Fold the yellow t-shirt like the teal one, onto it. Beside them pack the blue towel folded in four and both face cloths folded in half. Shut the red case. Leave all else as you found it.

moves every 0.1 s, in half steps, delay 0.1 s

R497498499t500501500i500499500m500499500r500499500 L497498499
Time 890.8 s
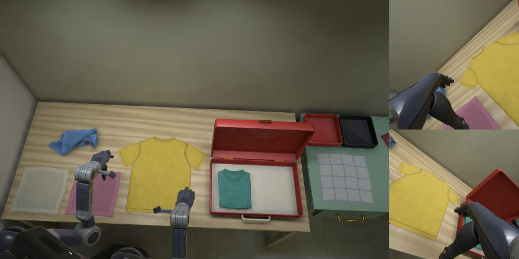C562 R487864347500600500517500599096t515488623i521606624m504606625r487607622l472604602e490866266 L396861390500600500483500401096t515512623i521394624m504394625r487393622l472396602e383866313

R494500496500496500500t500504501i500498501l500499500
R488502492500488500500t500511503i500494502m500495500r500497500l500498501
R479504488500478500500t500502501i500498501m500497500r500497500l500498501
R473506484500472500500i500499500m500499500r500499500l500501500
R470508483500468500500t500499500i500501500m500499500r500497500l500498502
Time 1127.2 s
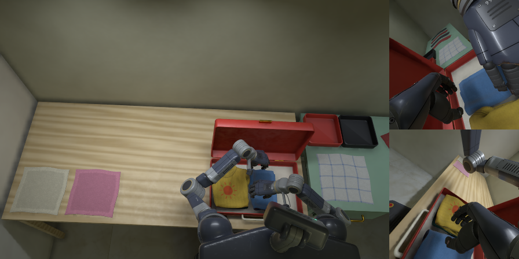C562 R581878361500600500401500514039t515520624i521574625m504574625r487575622l473577609e666865330 L583878399499600500400499493040t515481625i521426625m504425626r487425621l473423610e498856360

B499532500
R499498498 B499536501
B499541501
B499545500
L497500499 B499550500
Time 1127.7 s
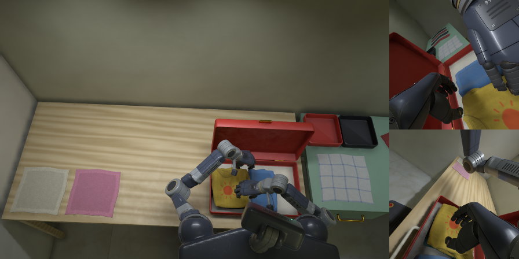C562 R563878360500600500401500514039t515520624i521574625m504574625r487575622l473577609e648865329 L564878399499600500400499493040t515481625i521426625m504425626r487425621l473423610e480856359

B499554500
B499557501
B499560501
B499564501
B499566500
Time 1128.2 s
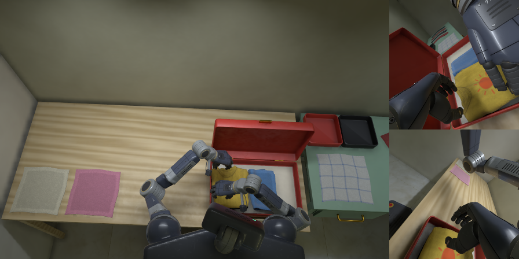C562 R532878360500600500401500514039t515520624i521574625m504574625r487575622l473577609e618865329 L534878398499600500400499493040t515481625i521426625m504425626r487425621l473423610e450856358

B499568500
B498570500
B498572501
B499573501
B499574501
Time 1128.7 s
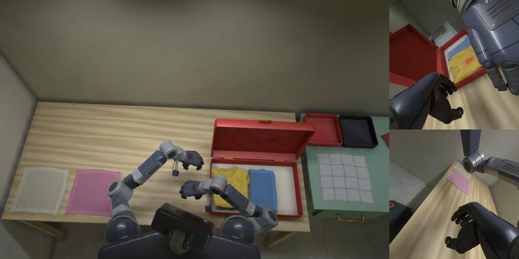C562 R494878358500600500401500514039t515520624i521574625m504574625r487575622l473577609e580865328 L496878397499600500400499493040t515481625i521426625m504425626r487425621l473423610e412856357

B499574500
B499573500
B499572501
B498572501
B498571501
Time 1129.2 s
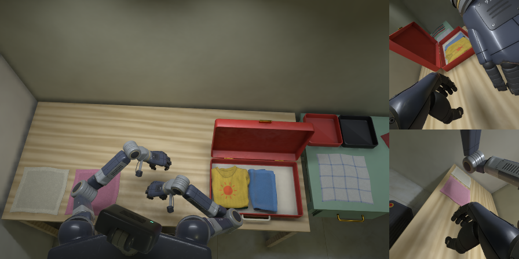C562 R454878358500600500401500513039t515520624i521574625m504574625r487575622l473577609e539865327 L455878396499600500400499492040t515481625i521426625m504425626r487425621l473423610e371856356

B499569500
L499498498 B499567500
B499564500
B498561501
B499558501
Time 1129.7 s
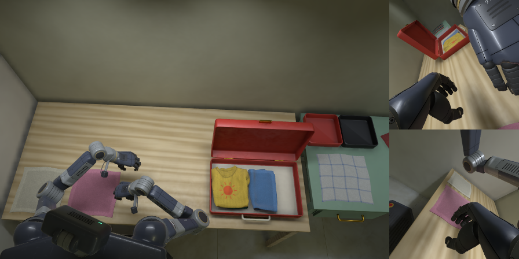C562 R416878356500600500401500513039t515520624i521574625m504574625r487575622l473577609e501865326 L417878395499600500400499492040t515481625i521426625m504425626r487425621l473423610e333856355

B499555500
B499551500
B499546501
B499542501
B499538500
